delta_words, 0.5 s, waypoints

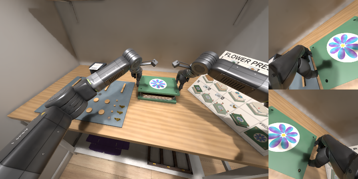R 274 350 448, -6 100 -1, 18 2 98, 37, tips 11 11 124, 13 83 125, 6 43 72, -10 41 65, -21 39 58. L 33 352 488, 6 100 -3, -15 -2 -99, 37, tips 10 -12 123, 13 -83 125, 6 -44 72, -9 -40 65, -21 -40 58. Base. Head 0 30. Camera 434, 0 65 76, 100 0 0

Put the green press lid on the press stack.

R left 6 down 7 ccw 1 tipleft 1 open 1t504499500i502499500m500500500r500500500l500500500 L right 7 down 7 near 2 cw 1 open 1t505500500i503501500m500500500r500500500l500500500 B500500500
